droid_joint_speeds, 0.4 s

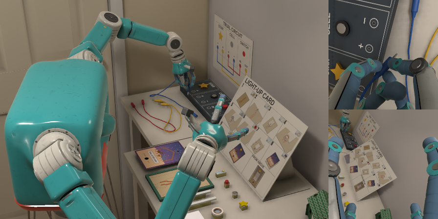R joints 36 46 8 118 106 -66 78, 438 -194 432, 32 94 -11, 94 -33 -12, 126, tips 0 -73 123, 72 0 123, 0 72 123, -72 0 123. L joints 33 95 -57 74 109 -50 61, 413 684 92, 29 1 -96, -21 -98 -8, 0, tips 0 18 123, 12 0 124, 0 17 79, -8 0 123. Torso joints 458. Base. Camera 290 -1390 1159, 1 87 -50, 100 -2 -2

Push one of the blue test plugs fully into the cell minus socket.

[0.00, 0.00, 0.00, 0.00, 0.00, 0.00, 0.00, 0.00, 0.000, 0.000, 0.000, 0.000, 0.000, 0.000, 0.000, 0.000, 0.000, 0.000, 0.000, 0.000, -0.11, 0.10, -0.05, 0.10, -0.48, 0.52, 0.03, 1.00, 0.000, 0.000, 0.000, 0.000, 0.000, 0.000, 0.000, 0.000, 0.000, 0.000, 0.000, 0.000, 0.000, 0.000, 0.000, 0.000]
